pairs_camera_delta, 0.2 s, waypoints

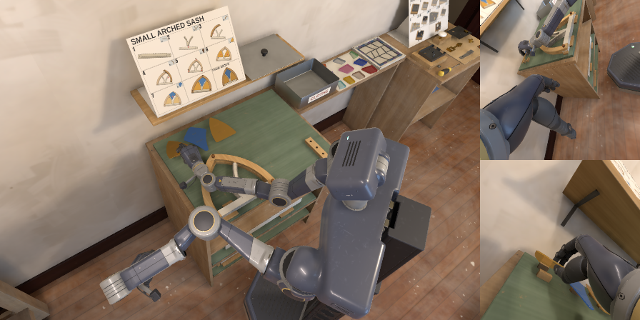R -272 -36 1528, -47 -18 87, -31 -88 -35, 0, tips 15 40 122, 24 54 125, 6 54 124, -10 41 57, -22 41 51. L -295 394 1148, -4 58 81, -37 75 -55, 96, tips 15 12 123, 21 -106 124, 4 -106 125, -13 -107 122, -28 -104 102. Base. Camera 1314, 4 -58 -81

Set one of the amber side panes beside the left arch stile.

R: position x=+3 y=-13 z=-22 rotation rx=+4.3 ry=-2.1 rz=+1.7 thumb thumb_x=+2 thumb_y=+14 thumb_z=-6 index index_x=-3 index_y=-11 index_z=-4 middle middle_x=-1 middle_y=-10 middle_z=-5 ring ring_x=+0 ring_y=+0 ring_z=+0 little little_x=+0 little_y=+0 little_z=+0 | L: position x=+0 y=+0 z=+0 rotation rx=+0.0 ry=+0.0 rz=+0.0 | base forward=+0 left=+0 turn_left=+0.0
